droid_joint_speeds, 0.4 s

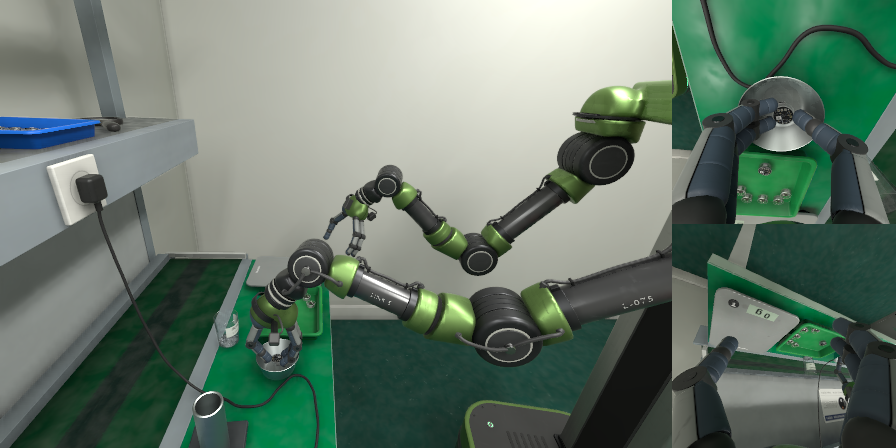R joints -1 31 102 -11 -86 -127, 715 -179 120, 35 36 -87, -71 71 0, 105, tips 0 -61 146, 12 60 147, -12 60 147. L joints -4 48 60 -11 -70 -163, 792 196 36, 0 0 -100, 97 22 0, 17, tips 0 18 145, 12 -15 146, -12 -16 146. Torso joints 430. Camera 620 667 554, 12 -91 -40, -99 -14 4

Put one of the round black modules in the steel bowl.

[0.00, 0.00, 0.00, 0.00, 0.00, 0.00, 0.17, 0.000, 0.000, 0.000, 0.000, 0.000, 0.000, 0.000, 0.000, 0.000, 0.00, 0.00, 0.00, 0.00, 0.00, 0.00, 0.89, 0.000, 0.009, 0.003, 0.000, -0.006, 0.003, 0.000, -0.007, 0.003, 0.000]
